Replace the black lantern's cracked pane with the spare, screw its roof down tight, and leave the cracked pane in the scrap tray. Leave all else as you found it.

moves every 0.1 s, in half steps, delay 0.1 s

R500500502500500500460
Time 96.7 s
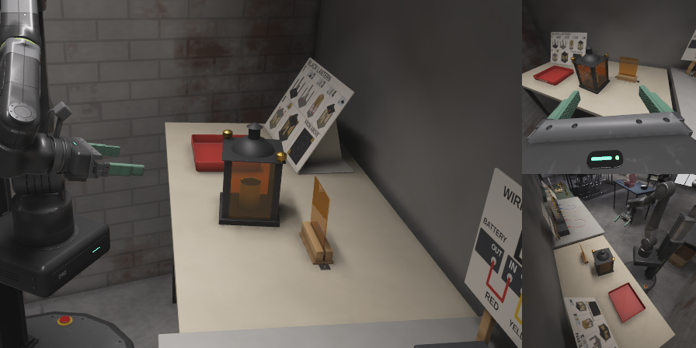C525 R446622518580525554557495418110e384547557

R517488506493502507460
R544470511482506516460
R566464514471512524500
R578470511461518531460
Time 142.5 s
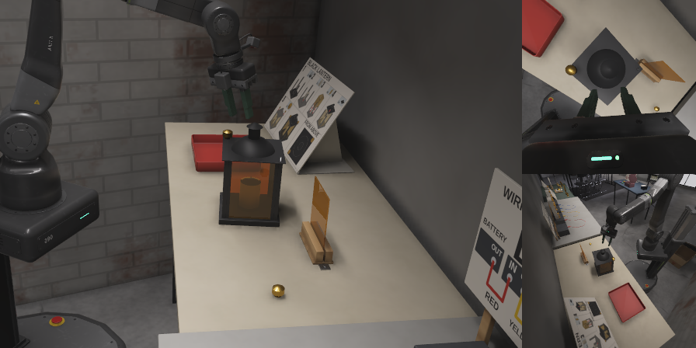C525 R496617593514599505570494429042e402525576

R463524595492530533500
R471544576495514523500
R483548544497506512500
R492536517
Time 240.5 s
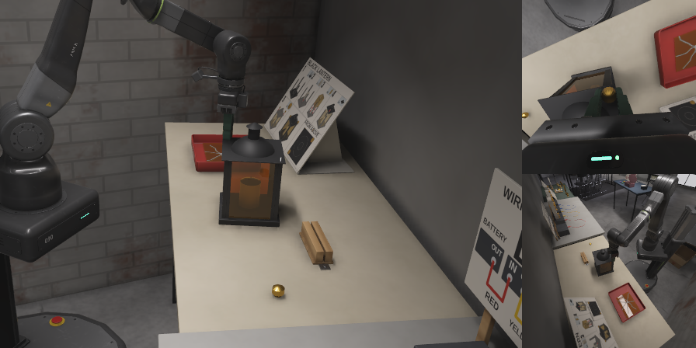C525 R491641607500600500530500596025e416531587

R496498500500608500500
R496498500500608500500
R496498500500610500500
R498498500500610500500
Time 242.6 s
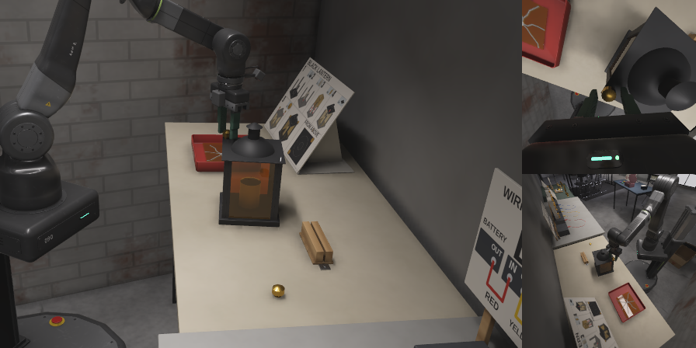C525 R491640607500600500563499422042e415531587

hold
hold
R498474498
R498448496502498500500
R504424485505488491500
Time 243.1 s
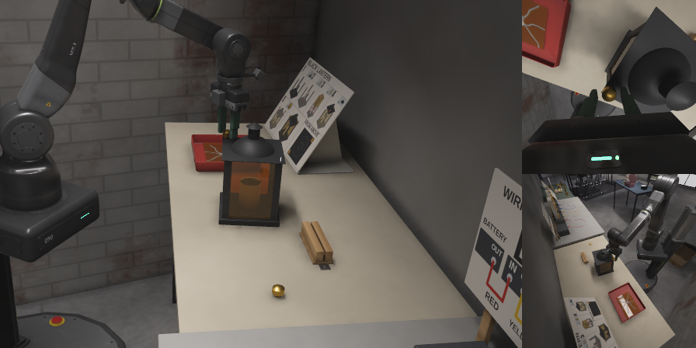C525 R491636607500600500563500422042e413530586

R514410470510476481500
R523418441510466471500
R534438415508458463500
R544462398500452454500
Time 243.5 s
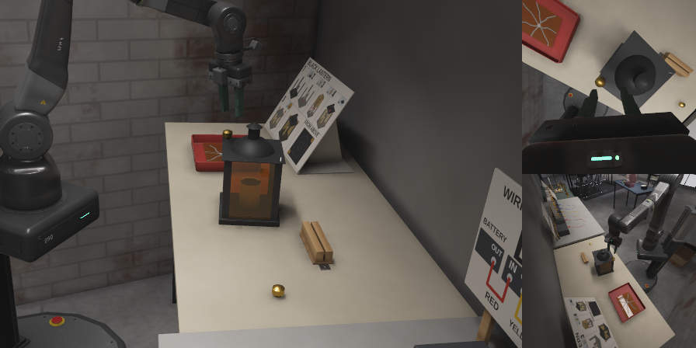C525 R496619597517598508577492437042e401524576

R547482389494448448500
R547498387483446448500
R546510385472446449500
R542520386460446457500
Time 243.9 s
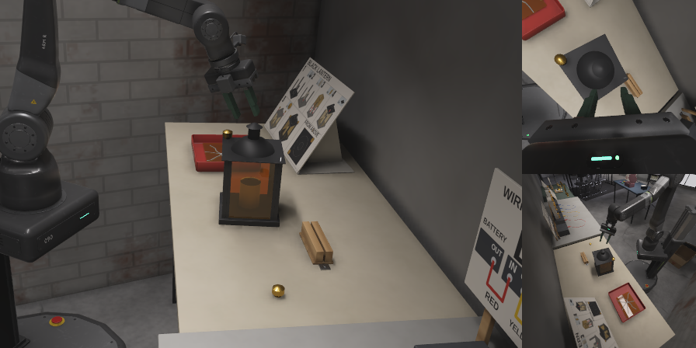C525 R506616573548587514586457473042e396523569

R540528386453448465500
R539536388447450476500
R535544389444450489500
R531552391446448503500
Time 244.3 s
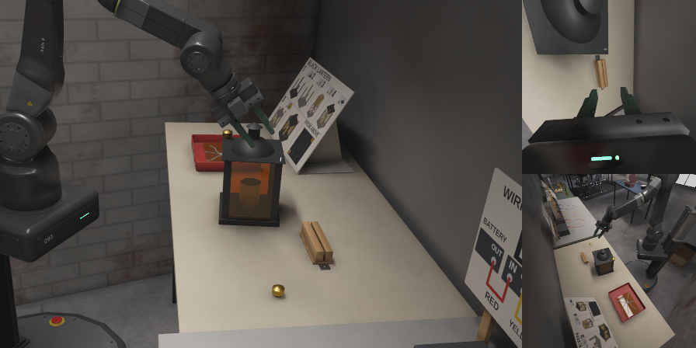C525 R515622549562578507574438526042e406526564

R529558394448450517500
R526564398453450530500
R520570403460448539500
R517578407471450546500
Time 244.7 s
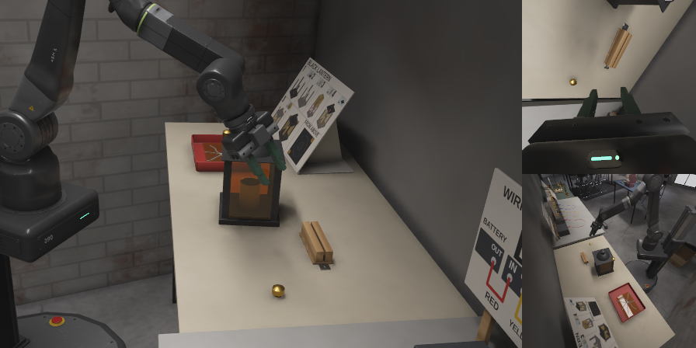C525 R522636525548588499562467572042e425534556

R516582413480454549500
R513588424489458546500
R508594435495464543500
R506594451498476532500
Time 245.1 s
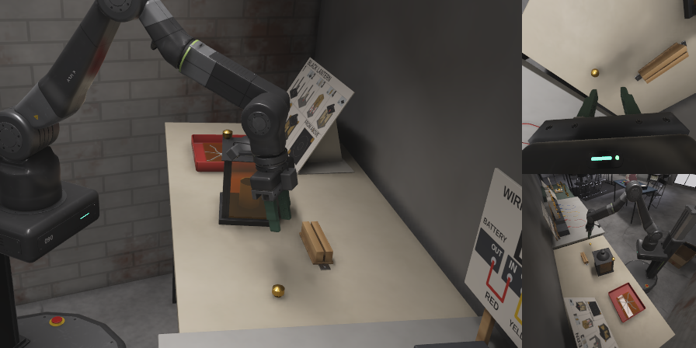C525 R525655507514599499539495592042e448553544

R504588469501488522500
R500566484501496510500
R499542494
R498520500
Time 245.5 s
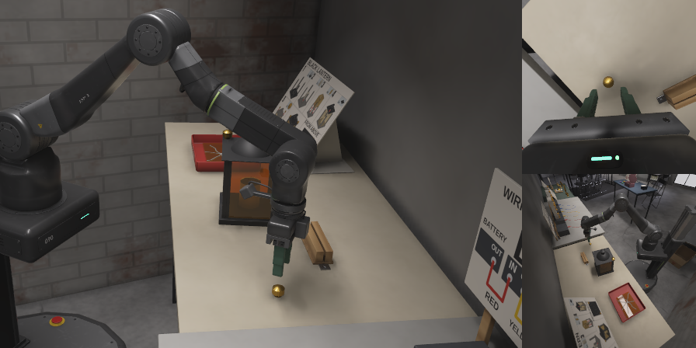C525 R526672501500600500531500595042e457565540

R498508502500500500500
R498502502
hold
hold
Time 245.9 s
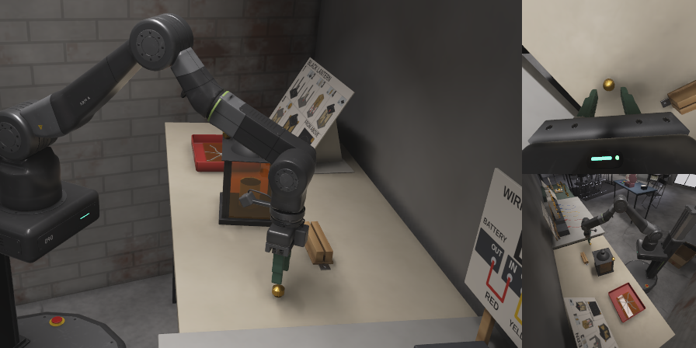C525 R526674501500600500531500595042e458566540

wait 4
R500498502
hold
hold
hold
R498514500
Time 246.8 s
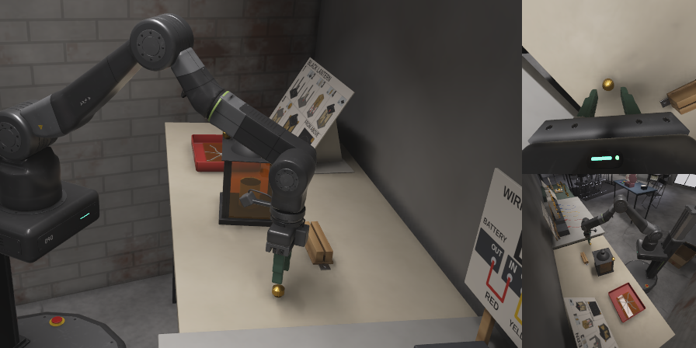C525 R526674501500600500531500595042e458566540

R498528500
R496536500
R496536500
R498534500
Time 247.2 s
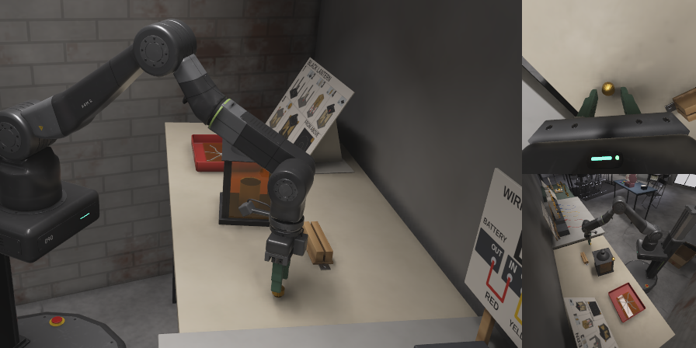C525 R526683501500600500531500595042e460569539

R498526500
R498514500
R498504500
hold
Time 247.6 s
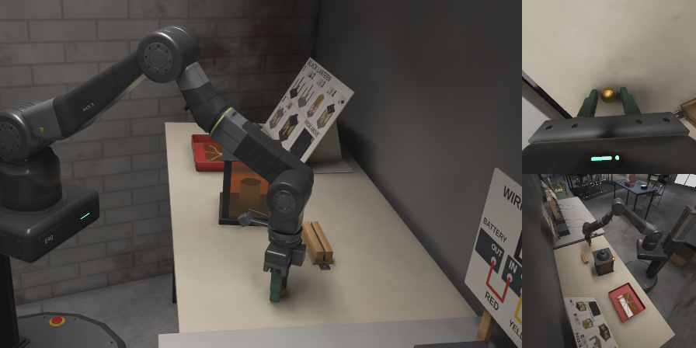C525 R526686501500600500531500595042e462572539

R498498500500500500460
R498498500500500500460
R498498500500500500460
hold
R500498502500500500466
hold
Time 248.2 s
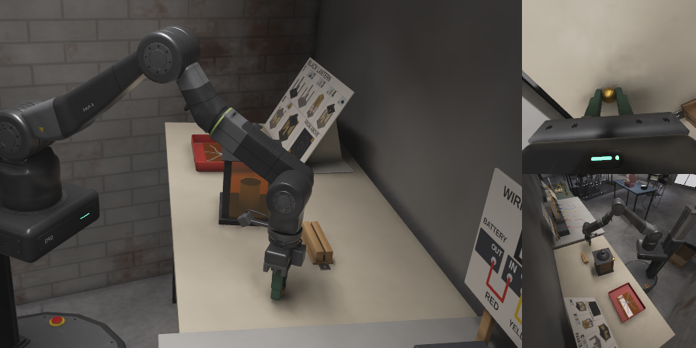C525 R526686501500600500531500595024e462572539

R498498500
hold
hold
hold
hold
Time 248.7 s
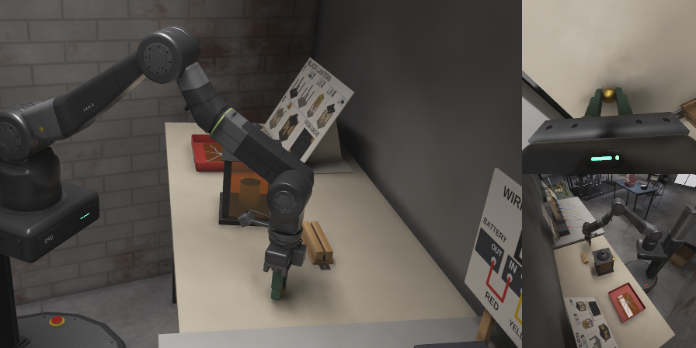C525 R526686501500600500531500595024e462572539

hold
R500470504497490494500
R501442510496478486500
R503424526493458475500
R507424539488438465500
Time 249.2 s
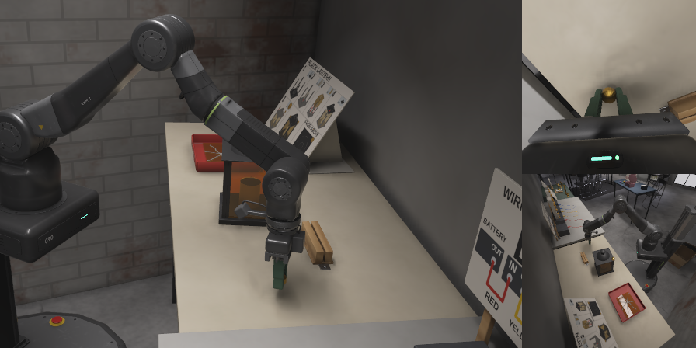C525 R527673505514599498507501600024e455562542

R510428545481430460500
R510438547477428461500
R508446547471428463500
R508448547467428464500
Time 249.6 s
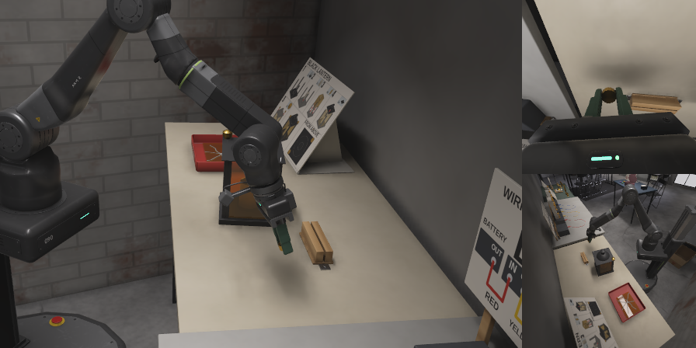C525 R529662514541591496462521590024e443547549

R506448550462426468500
R504450552456424473500
R503452556453422480500
R501452558448420486500
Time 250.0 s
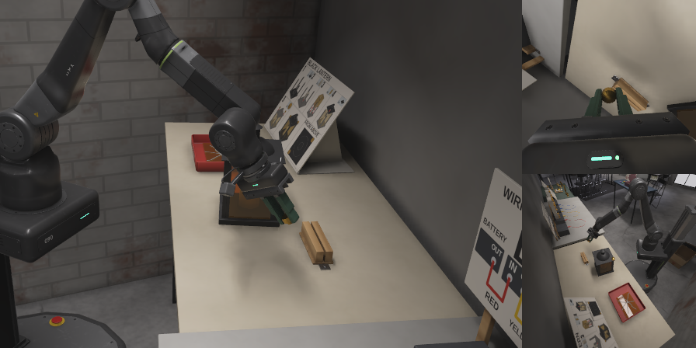C525 R531651526561579499429555544024e434539555

R499452561445420493500
R498456563443418499500
R496460563446420507500
R495462561449422514500
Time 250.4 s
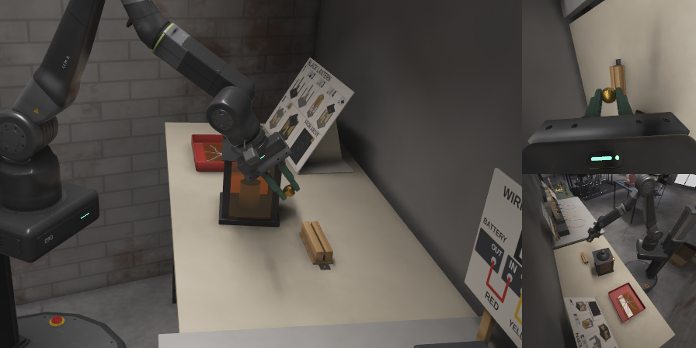C525 R530642539561579504425559472024e427535561

R493464561455424524500
R491468560459426529500
R489470560466428532500
R487472562470430536500
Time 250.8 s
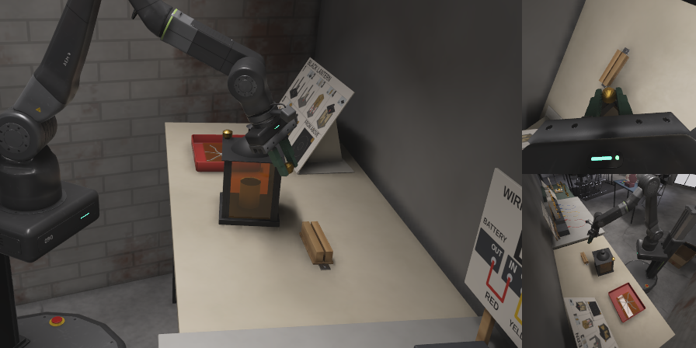C525 R529635553540592506448528419024e427534566

R486472568475430539500
R487474574479434543500
R488492580485450538500
R489510578490466531500
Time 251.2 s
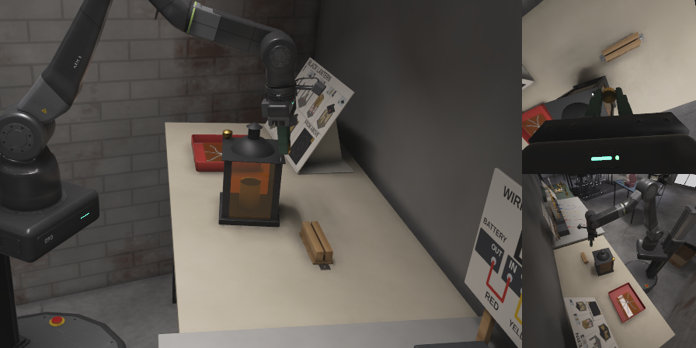C525 R527630569509600502488503401024e435539574

R492522549496482519500
R496528517
R498520500
R498510498
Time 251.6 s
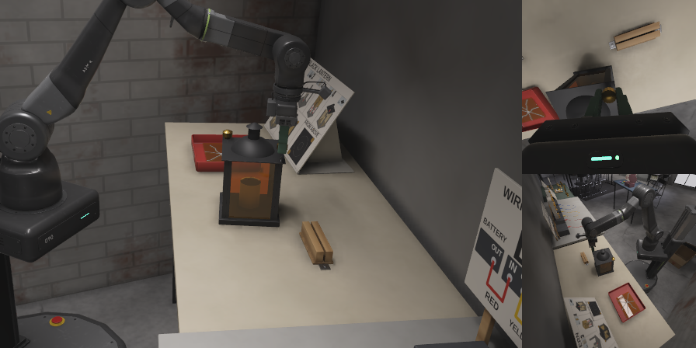C525 R526635576500600500496500400024e439543578

hold
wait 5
R496498499
hold
hold
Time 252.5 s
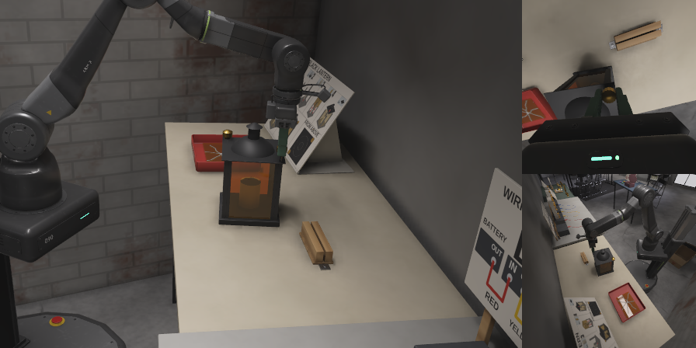C525 R526636575500600500496500400024e439543577

hold
R498504498
R498510498
R498512498
R498510498
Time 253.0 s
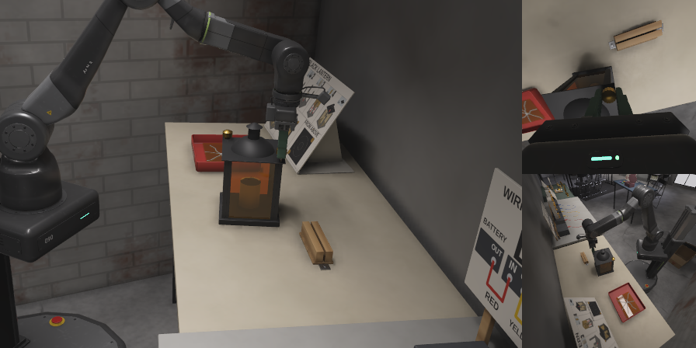C525 R526638575500600500496500400024e440544578

hold
hold
hold
R498502498
R498506498500508500500
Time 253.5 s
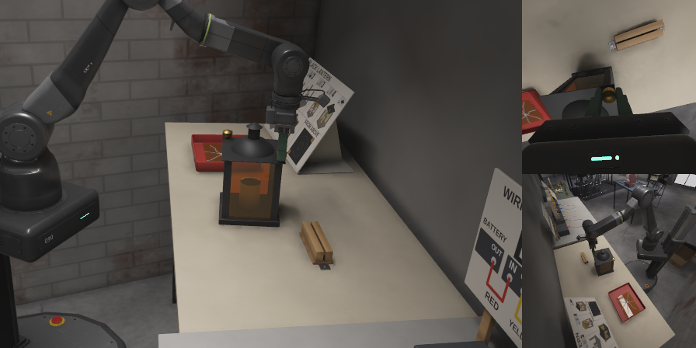C525 R526639575500600500496500400024e440544578

R498504498500546500500
R498502498500588500500
R498500498500606500500
R498500498500610500500
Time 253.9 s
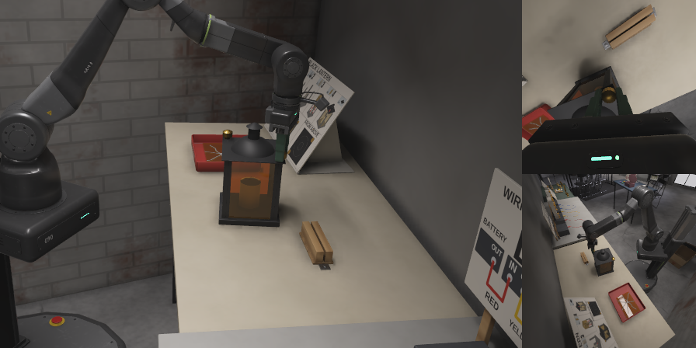C525 R526640575500600500453500412024e441544578

R498500498500610500500
R498500498500610500500
R498502498500610500500
R498502498500610500500
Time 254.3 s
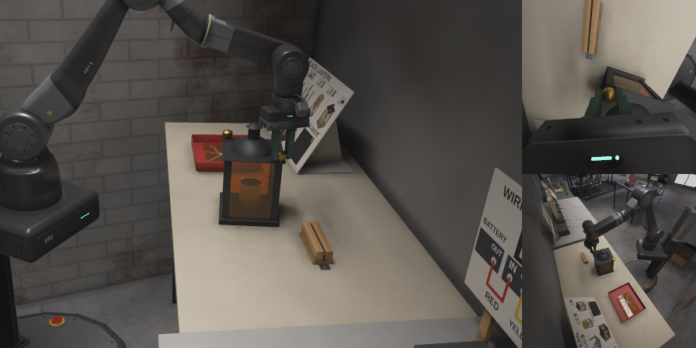C525 R526640575500600500401500486024e441544578

R498500498500610500500
R498500498500610500500
R498500498500608500500
R498500498500608500500
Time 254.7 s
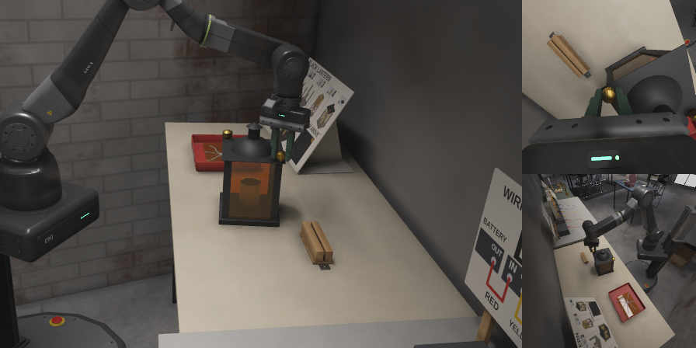C525 R526640575500600500417500556024e441544578

R498502498500610500500
R498502498500610500500
R498500498500610500500
R498500498500610500500
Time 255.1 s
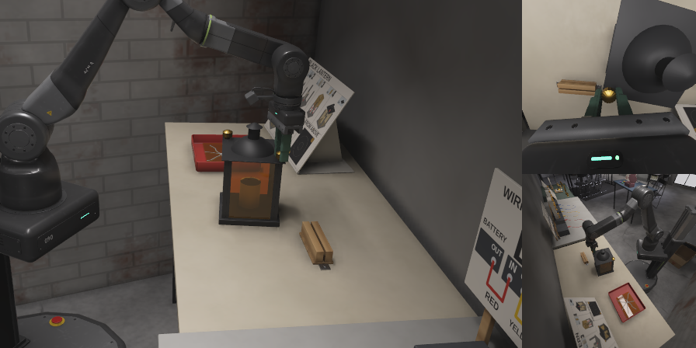C525 R526640575500600500486500599024e441544578

R498500498500608498500
R498502498500608498500
R498502498500610500500
R498502498500610500500
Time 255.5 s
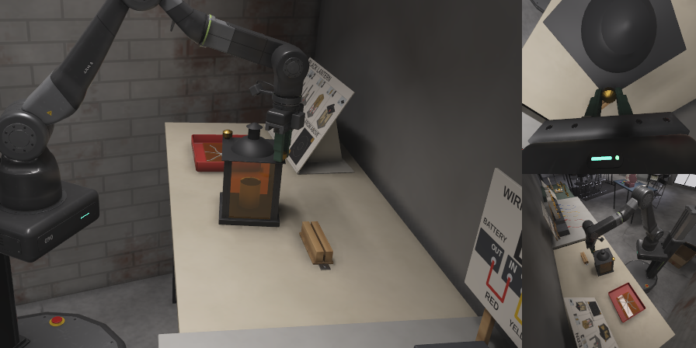C525 R526640575500600500564500576024e441544578

R498500498500610500500
R498500498500610500500
R498500498500608498500
R498500498500608500500
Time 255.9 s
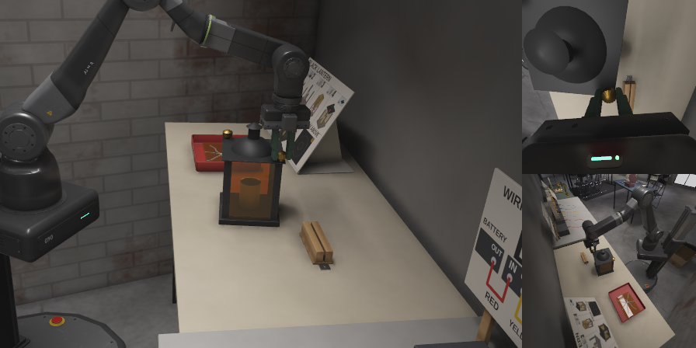C525 R526640575500600500600500503024e441544578

R498502498500610500500
R498502498500610498500
R498500498500610500500
R498502498500602500510
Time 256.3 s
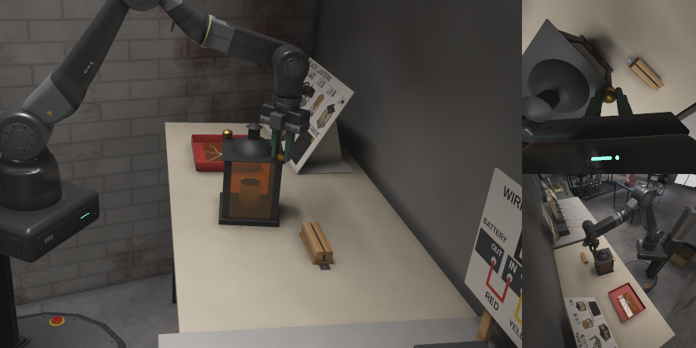C525 R526640575500600500569500428024e441544578

R498502498500562498509
R498502498500520500500
hold
R498498500500492498500
